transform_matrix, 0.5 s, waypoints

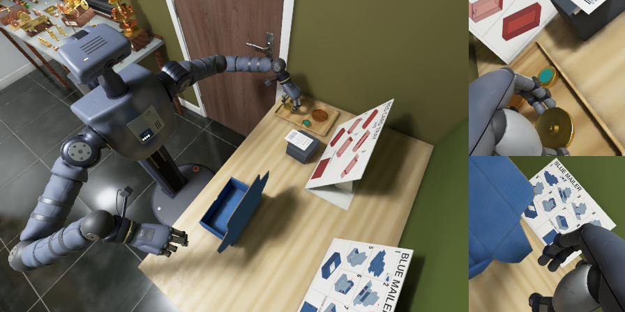R 495 -236 274, 22 12 -97, 84 47 25, 35, tips 15 22 124, 23 72 125, 6 72 125, -10 40 66, -21 39 60. L 421 616 67, 1 0 -100, -99 12 -1, 50, tips 15 -9 125, 24 -73 126, 7 -74 125, -10 -41 59, -22 -41 54. Base. Camera 778 -205 969, -39 37 -84, 79 60 -9
right matrix: -0.489 0.844 0.220 0.495 0.872 0.472 0.125 -0.236 0.001 0.253 -0.967 0.274; gripper: 0.035; thumb: 0.015 0.022 0.124; index: 0.023 0.072 0.125; middle: 0.006 0.072 0.125; ring: -0.010 0.040 0.066; little: -0.021 0.039 0.060
left matrix: -0.121 -0.992 0.014 0.421 -0.993 0.121 -0.002 0.616 0.000 -0.015 -1.000 0.067; gripper: 0.050; thumb: 0.015 -0.009 0.125; index: 0.024 -0.073 0.126; middle: 0.007 -0.074 0.125; ring: -0.010 -0.041 0.059; little: -0.022 -0.041 0.054
base: 0.000 0.000 0.000

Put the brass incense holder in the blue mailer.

right matrix: -0.489 0.844 0.220 0.495 0.873 0.472 0.125 -0.236 0.002 0.253 -0.967 0.273; ring: -0.010 0.040 0.065
left matrix: -0.580 -0.815 0.007 0.437 -0.815 0.580 -0.009 0.421 0.003 -0.011 -1.000 0.090; gripper: 0.035; thumb: 0.015 -0.016 0.124; index: 0.023 -0.070 0.125; middle: 0.007 -0.072 0.125; ring: -0.010 -0.041 0.060; little: -0.021 -0.040 0.055
